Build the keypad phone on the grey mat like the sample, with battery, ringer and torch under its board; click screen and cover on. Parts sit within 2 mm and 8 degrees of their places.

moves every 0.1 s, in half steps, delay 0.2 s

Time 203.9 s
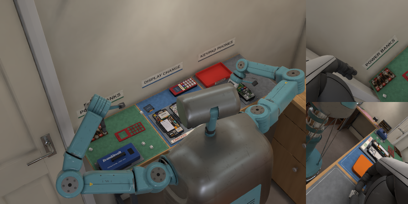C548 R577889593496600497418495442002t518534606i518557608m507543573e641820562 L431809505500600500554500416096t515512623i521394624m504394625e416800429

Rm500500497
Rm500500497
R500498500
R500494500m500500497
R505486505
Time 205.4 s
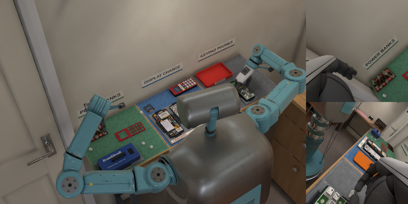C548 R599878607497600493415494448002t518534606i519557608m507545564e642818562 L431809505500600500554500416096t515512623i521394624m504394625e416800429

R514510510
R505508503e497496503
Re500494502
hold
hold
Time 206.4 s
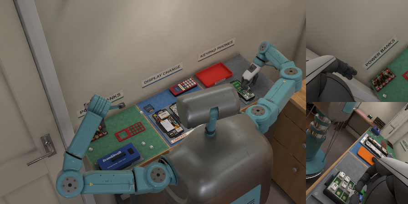C548 R607880612497600492414494449002t518534606i519557608m507545564e639819565 L431809505500600500554500416096t515512623i521394624m504394625e416800429

R503514495495502511500
R503512495496502509500
R501510496
R500510498
hold
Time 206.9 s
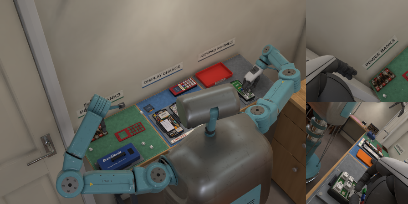C548 R608883610489599488415484450002t518534606i519557608m507545564e638821565 L431809505500600500554500416096t515512623i521394624m504394625e416800429

R500504500
hold
hold
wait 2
Rt500503499i500497499
Rt500500499i500499500
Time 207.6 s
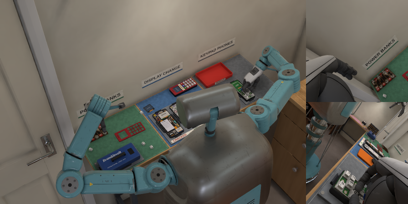C548 R608885610489599488415484450002t518534606i519557608m507545564e637822565 L431809505500600500554500416096t515512623i521394624m504394625e416800429

Rt500499500i500501500
Rt500498500i500502500
Rt500498500i500503499
Rt500499500i500503499m500499504
R500498500i500502500m500499507
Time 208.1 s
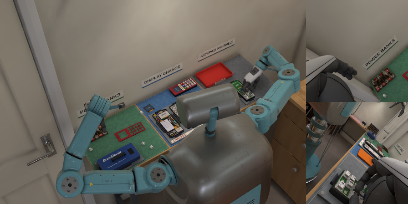C548 R608885610489599488415484450004t518533606i518559608m507545564e637822565 L431809505500600500554500416096t515512623i521394624m504394625e416800429

R500492500t500501500m500499507
R494486499m500500506
R484480498500504500500
R465478493500510500500t500499500i500501499m500500503
R441478487500518498500t500499500
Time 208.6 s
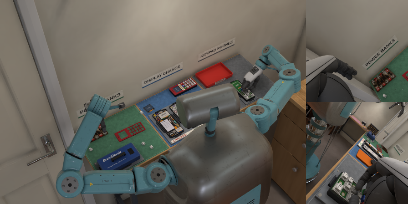C548 R607883610488599488415484451005t518533606i518561608m507543572e638821565 L431809505500600500554500416096t515512623i521394624m504394625e416800429

R418482482502524499500
R400486479502530499500
R390490477500532498500
R386492476500534498500
R386492476500534500500
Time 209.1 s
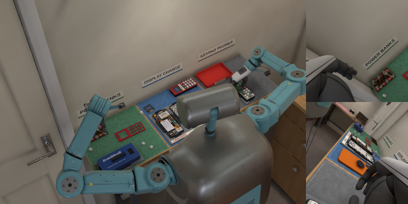C548 R587878606489599491406486468006t518532606i518562607m507543574e644818560 L431809505500600500554500416096t515512623i521394624m504394625e416800429

R386492476502534500500e494492507
R385494475502534499500
R385494475500534498500
R385498475500534498500
R386498476500534498500
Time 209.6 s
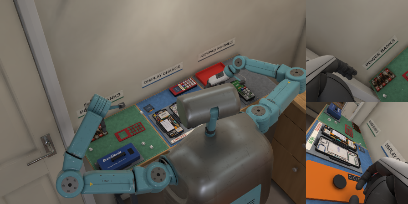C548 R558876599489599496401489498006t518532606i518562607m507543574e643817561 L432809505500600500554500416096t515512623i521394624m504394625e416799429

R385498475500534498500
R385498473500534498500
R387500472500534498500e409496550
R390502470500534498500e402498546
R392502463500536500500
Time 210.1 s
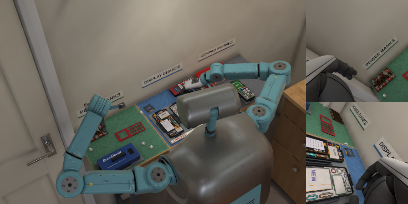C548 R528875591491600499404492528006t518532606i518562607m507543574e628817572 L431809505500600500554500416096t515512623i521394624m504394625e416800429

R397502452500538500500
R404504439500538498500
R415504427500536498500e375516512
R426506416500536498500e376514502
R439508406500534498500e377516490
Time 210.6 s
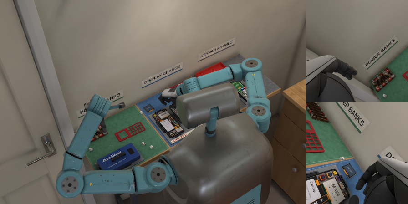C548 R501876578494600502418494557006t518532606i518562607m507543574e599820581 L431809505500600500554500416096t515512623i521394624m504394625e416799429

R451508399499532498500e380520478
R461508393499532498500e382522469
R469510391499530498500e386524459
R473512392499528498500e393526449
R481514404499524498500e408526446
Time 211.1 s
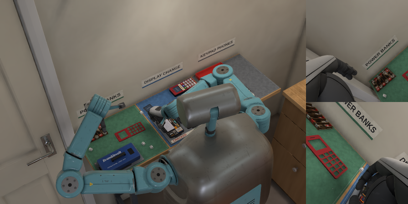C548 R488878552497600502438496579006t518532606i518562607m507543574e566825576 L431809505500600500554500416096t515512623i521394624m504394625e416800429

R484516422500518498500
R490518448500512500500
R495516472500508500500
R499512487
hold
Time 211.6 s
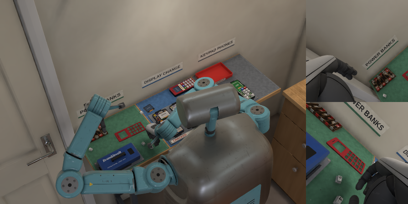C548 R484882531498600503453497588006t518532606i518562607m507543574e545831564 L431809505500600500554500416096t515512623i521394624m504394625e416800429

hold
hold
R499504498
R497508495
R495514495502500500500
R495520495e498520491
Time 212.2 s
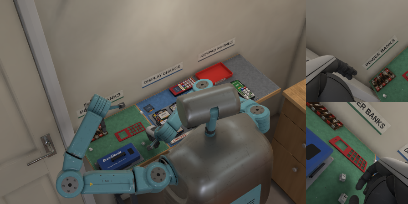C548 R484884530498600503454497589006t518532606i518562607m507543574e544833562 L431809505500600500554500416096t515512623i521394624m504394625e416800429

R495522495502498500500e502528490
R497520495e504528493
R499516498e503524495
R500510500e505520495
hold
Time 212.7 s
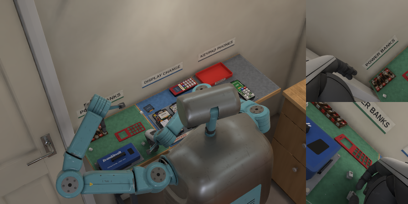C548 R483889529498600504453495588006t518532606i518562607m507543574e544838560 L431809505500600500554500416096t515512623i521394624m504394625e416799429

hold
hold
Rt500505500i500496500
hold
hold
Ri501496500
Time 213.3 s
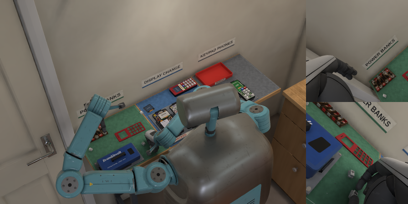C548 R483889529498600504453495588005t518532606i518561607m507543574e544840559 L431809505500600500554500416096t515512623i521394624m504394625e416799429

Rt500499499i500499499
Rt500501498i500497498m500500497
Rt500503497i500496497
Rm500500497
Rt501505498m500500497
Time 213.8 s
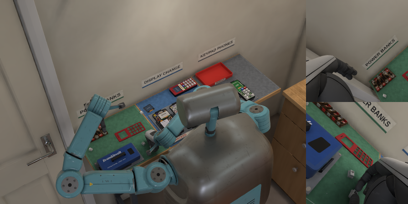C548 R483889529498600504453495588001t518534606i518558607m507543574e544840559 L431809505500600500554500416096t515512623i521394624m504394625e416799429

Ri501496499m500500497
Rm500500497
Rm500500497
hold
R500498500i500495497m500500497
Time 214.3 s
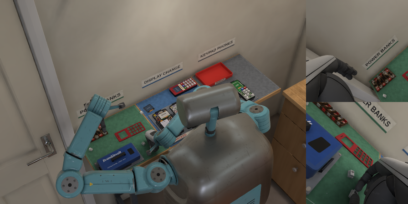C548 R483889529498600504453495588001t518535606i519558608m507543569e544840559 L431809505500600500554500416096t515512623i521394624m504394625e416799429

R500494500
R501486504m500500497
R503478511500498500500
R507474529500492500500
R513472548500486500500t500505498i501495498m500501499
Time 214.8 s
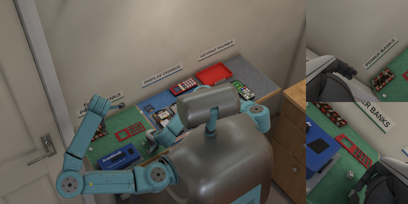C548 R483888529498600504453495588001t518535606i518558608m507543565e544839560 L431809505500600500554500416096t515512623i521394624m504394625e416799429

R519476573500480502500
R525482591500476502500
R530486602498472500500e605466557
R534488605498470500500e612464548
R538488604500468502500e616468537
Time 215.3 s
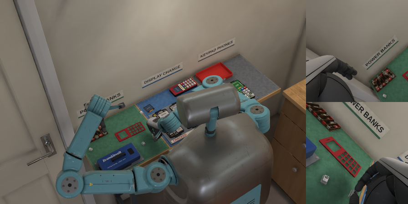C548 R486882544496600504441495581002t518534606i518558608m507544563e558833571 L431809505500600500554500416096t515512623i521394624m504394625e416799429

R547490600500466502500e619472526
R559490593500464502500e622476514
R570492583500464502500e621474503
R581490572500462500500
R590490560498462500500
